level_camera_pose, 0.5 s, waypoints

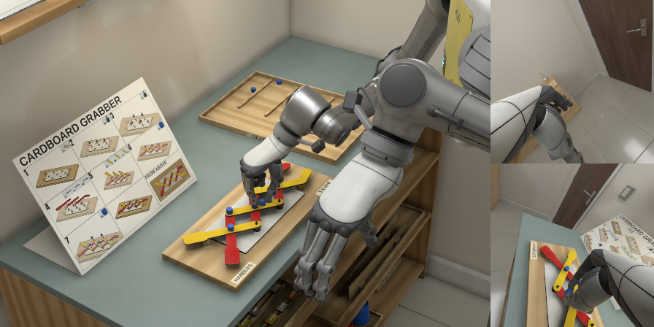R 0 1062 1361, 0 100 1, -96 0 -29, 2, tips 16 37 134, 17 64 136, 7 47 72, -11 45 64. L 94 680 741, 0 100 1, 72 -1 70, 104, tips 9 10 133, 25 -112 135, 6 -113 135, -11 -113 131. Base. Camera 1159, -2 58 82, 100 4 0
R500765590500600501404500471002t500500500i500500500m500500500r500500500 L523670435500600501572499570104t500500500i500500500m500500500r500500500 B500500500

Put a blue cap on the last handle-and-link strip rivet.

R496772585500600500407500464000t500505499i501494499 L524670435500600500572500570104
